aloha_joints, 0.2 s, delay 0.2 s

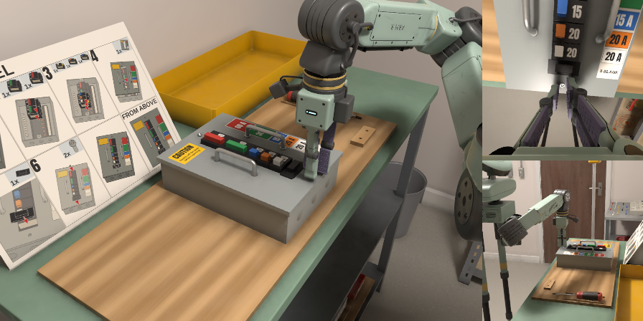R joints 71 106 -56 132 -55 103 68, 511 2 111, 0 0 -100, 3 -100 0, 13. Torso joints 582. Base. Camera 300 608 548, 42 -71 -56, -86 -50 0
[1.245, 1.849, -0.975, 2.304, -0.954, 1.789, 1.186, 0.11, 0.582, 0.000, 0.000, 0.000]

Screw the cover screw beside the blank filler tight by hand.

[1.246, 1.844, -0.983, 2.312, -0.962, 1.783, 1.188, 0.07, 0.582, 0.000, 0.000, 0.000]
